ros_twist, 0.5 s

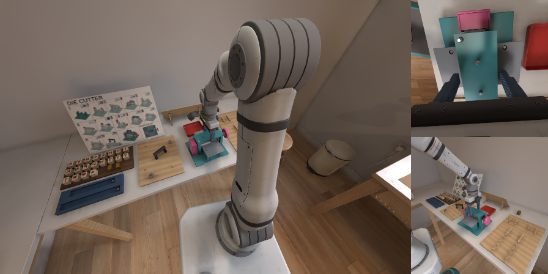R 479 25 122, -1 1 -100, 97 25 -1, 72. Base. Camera 1 135 657, 65 -13 -75, -19 -98 0

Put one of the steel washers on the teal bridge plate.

twist: {linear: {x: -0.032, y: 0.142, z: 0.051}, angular: {x: 0.00, y: 0.00, z: 0.04}}
gripper: {position: 0.032}
cmd_vel: {linear: {x: 0.000, y: 0.000}, angular: {z: 0.000}}
